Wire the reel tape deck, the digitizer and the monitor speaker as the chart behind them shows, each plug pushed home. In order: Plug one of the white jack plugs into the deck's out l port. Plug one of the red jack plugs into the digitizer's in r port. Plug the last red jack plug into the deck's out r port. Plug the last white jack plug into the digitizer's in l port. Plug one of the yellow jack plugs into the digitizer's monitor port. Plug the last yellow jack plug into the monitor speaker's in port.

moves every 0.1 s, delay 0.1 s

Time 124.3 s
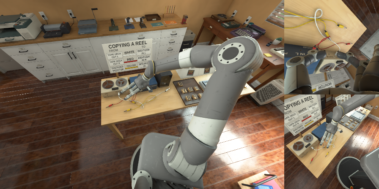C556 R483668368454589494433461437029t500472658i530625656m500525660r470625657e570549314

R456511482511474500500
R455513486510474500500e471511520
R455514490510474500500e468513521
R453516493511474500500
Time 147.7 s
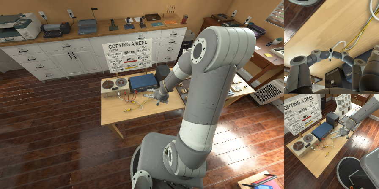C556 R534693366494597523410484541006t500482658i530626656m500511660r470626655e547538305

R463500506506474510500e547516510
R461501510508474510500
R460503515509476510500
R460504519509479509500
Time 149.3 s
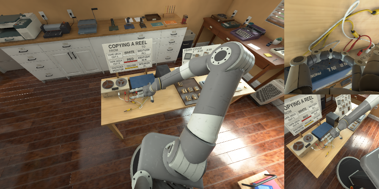C556 R501695380457587524410463476006t500482658i530626656m500511660r470626655e573557320

R498499507
R498500506
R498500505
R499500506
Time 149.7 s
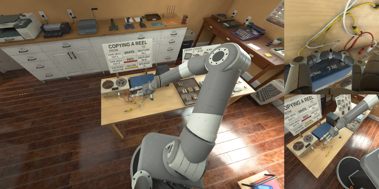C556 R500695384457587523411462476006t500482658i530626656m500511660r470626655e573558322

R499499508500501500500
R498500509500501500500
R498500509501502500500
R498499511
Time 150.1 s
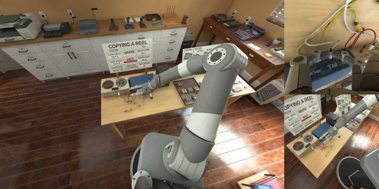C556 R499695386457587523410462477006t500482657i530626656m500511660r470626655e572559323

R498499514501501501500
R498500514
R497499516
R496500516
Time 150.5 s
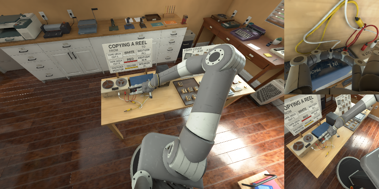C556 R499695390457587523410461478006t500482657i530626656m500511660r470626655e572561325

R497500512
hold
hold
R499500505t500509495m500485491
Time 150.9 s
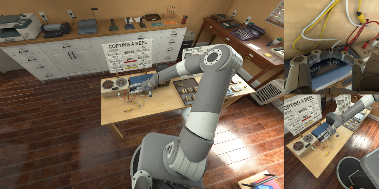C556 R498695392457587524410461478006t500482657i530626656m500511660r470626655e571562326

R500500502t500500501m500499500
R500499501t500498500m500501500
R502497499t500497500m500503500
R505491496t500496500m500504500
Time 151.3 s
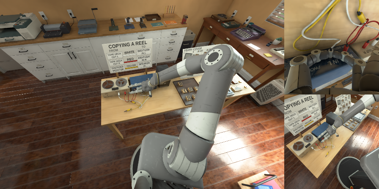C556 R498694392457587524410461478008t500481658i530626656m500512660r470626655e572561325

R508483491t500492500m500510500
R507473483t500485502i500499501m500517500r500499501
R501467474500499499500t500482506m500523506
R486471466501492497500t500479516m500525516
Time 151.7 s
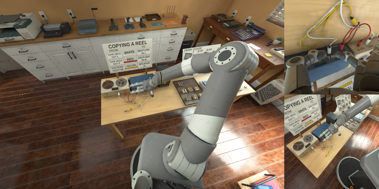C556 R501685386457587525410462478030t500471658i530626656m500525661r470626656e574555318

R470480461502485495500t500485515m500517515r500499501
R460489462502481494500
R457496463502479494500
R463513468502484496500
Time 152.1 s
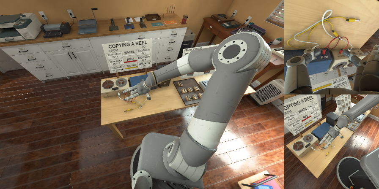C556 R487677369459589518415470456070t500453674i530625657m500546676r470625657e567544309

R471528475501491498500
R483534486500496499500t500501499
R495532495
R500523499
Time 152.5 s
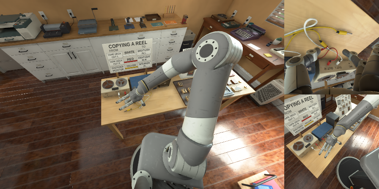C556 R477689360460591514421474445069t500453675i530625657m500545677r470625657e554546316

R501514499
R500510499
R500509498
R497505493
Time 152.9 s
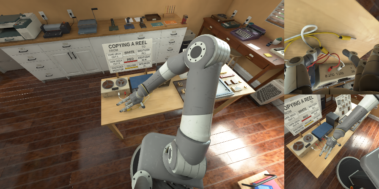C556 R477696360460591514421474445069t500453675i530625657m500545677r470625657e550550321

R493504485
R491504481t500499500
R491503481t500499500
R493496486
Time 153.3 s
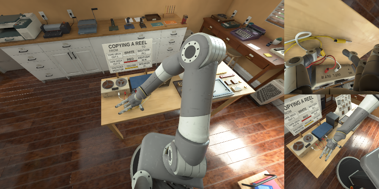C556 R474696355461591515420475445070t500452674i530625657m500545677r470625657e544548319

R495489491499502500500
R499489500501505498500
R502495506502508496500
R502498509502510496500t500501500
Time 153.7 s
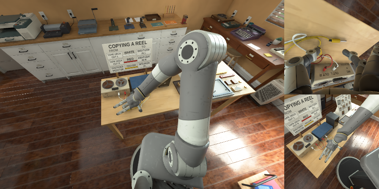C556 R473692353464591518417477449070t500452674i530625657m500545677r470625657e539544314

R503498510503510495500
R503498509503510495500
R502499508503510495500
R503500509504509495500
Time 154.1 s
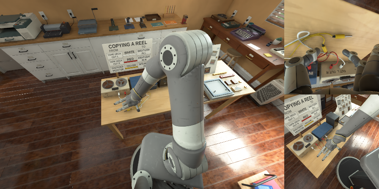C556 R474692357473593526409484462070t500452674i530625657m500545677r470625657e525540306

R502499509504509495500
R502498508503509495500
R502499508503509495500
R502500506503507496500
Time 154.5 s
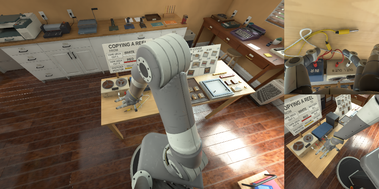C556 R476692361484593533404492475070t500452674i530625657m500545677r470625657e510540298

hold
hold
hold
R499500500t500501499m500499499
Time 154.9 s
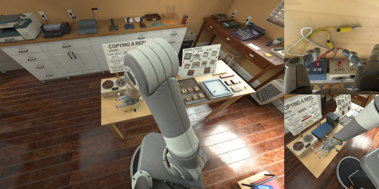C556 R476692362487593535402495479070t500452674i530625657m500545677r470625657e503541294

R499501501500502500500t500506492m500491486
R500503502500506500500t500511486m500488484
R501505503500510499500t500512485m500490486
R500508504500511499500t500509489m500497494
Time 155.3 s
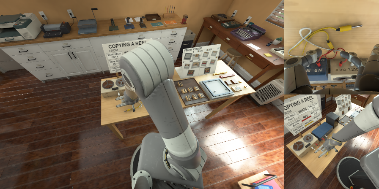C556 R476693362490593536401495485051t500460666i530625657m500534663r470625657e501541294

R500511504501511499500t500505495m500497499
R500513504501509500500t500500503i500499501m500497499r500499501
R500513501t500500506i500496503m500487495r500495504
R501512500500501500500t500496503i500499500m500499500r500500499
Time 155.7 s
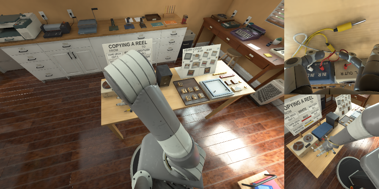C556 R476698364496593538400496500040t500467659i530625657m500530660r470624657e492546292

R500509500t500501498i500500499m500494499r500499501
R500508500i500503497m500506503r500503498
R500508500
R501507500
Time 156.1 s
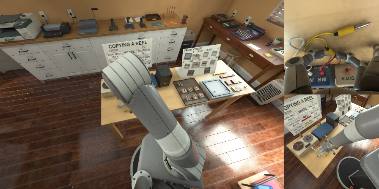C556 R476702364496593538400496500036t500467659i530624657m500527659r470625656e489549295

R501504500
Ri500498502m500501500
R500503499t500499501i500498502
hold
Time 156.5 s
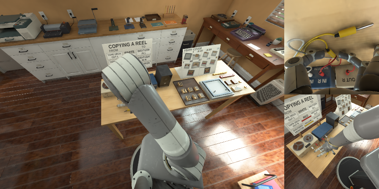C556 R476703364496593538400496500039t500468657i530625656m500530660r470625657e488550296

Rt500504501i500500501m500495500
Rt500505501
Rm500495500
Rm500495500
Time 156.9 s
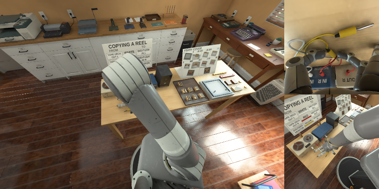C556 R476703364496593538400496500032t500471657i530625656m500527660r470625657e488550296

Rt500502501m500495500
Rt500502501m500495500
Rt500503501m500495500
Rt500503501m500495500
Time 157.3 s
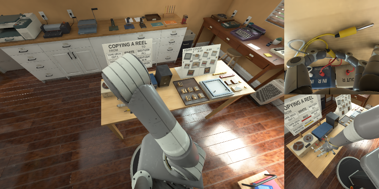C556 R476703364496593538400496500025t500473657i530625656m500521660r470625657e488550296

Rt500504501m500495500
Rm500495500
Rt500504501m500495500
Rt500499500m500494499
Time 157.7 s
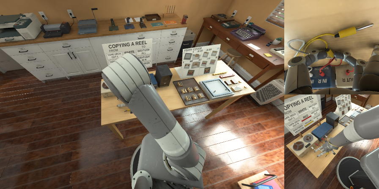C556 R476703364496593538400496500017t500476658i530625657m500516661r470625657e488550296

Rm500494499
R499503500m500494499
Rt500504499i500499501m500495497
Rt500512496i500495504m500485491r500497503
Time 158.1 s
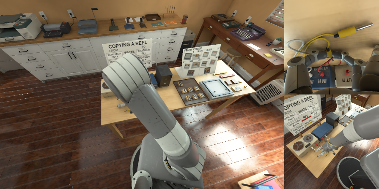C556 R476703364496593538400495500012t500475657i530625657m500511660r470624657e489550296

Rt500518492i500493506m500477483r500493506
Rt500519491m500475482r500490508
Ri500493506m500474482
Rt500517491i500493506m500473481r500492506
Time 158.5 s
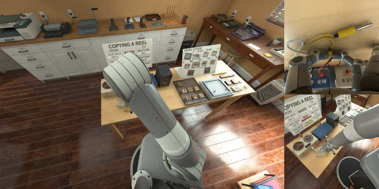C556 R476703364495593537400495500006t500480656i530624658m500510659r470617663e489550296

Rt500518491i500493506r500492506
Ri500492506m500472480r500492505
Rr500492505
hold
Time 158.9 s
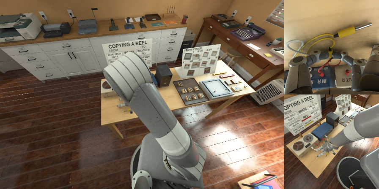C556 R476703364495593537400494500005t500481657i530622659m500510660r470609670e489550296

Rt500518490i500505496m500471479r500512491
Rr500516488
Ri500506495r500516488
Rr500511491
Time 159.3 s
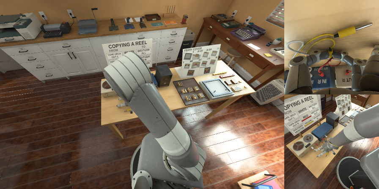C556 R476703364495593537400495500005t500481657i530626656m500510660r470618662e489550296

Ri500500499
Ri500499501r500503497
Ri500498502
hold
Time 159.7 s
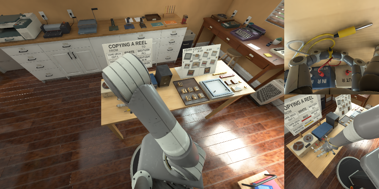C556 R476703364496593537400495500005t500481657i530627655m500510660r470626656e489550296

hold
hold
R500498496
R500494491
R500492485
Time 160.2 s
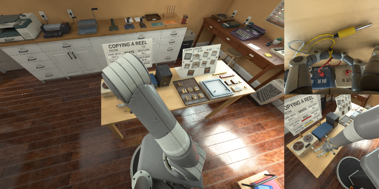C556 R476703363496593537400496500005t500481657i530626656m500510661r470626655e489550295

R500491481499500499500
R501487480494500499500
R502482481490500500500
R506474486491500500500e533478497
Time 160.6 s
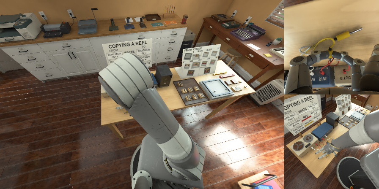C556 R476698356497594534400496500005t500481657i530625656m500510661r470626655e492545289

R511470492493499501500e533478492
R519477501496498503500e534483499
R528487509499498504500e534489508
R531492513499498504500e535492512
